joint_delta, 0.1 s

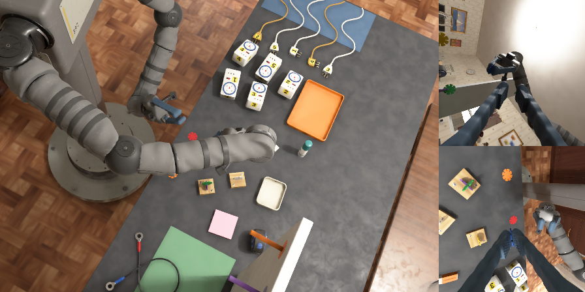R joints 84 30 -90 59 -112 128 -94, 561 -200 158, -46 24 -85, -86 12 50, 1. L joints 46 0 -128 72 -32 -134 -92, 424 -117 102, 68 -36 64, -57 30 77, 14. Camera 592 -737 1390, -1 40 -92, 97 24 9

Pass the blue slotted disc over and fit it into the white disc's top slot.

R527478467487443424412499 L487504499495493492506500
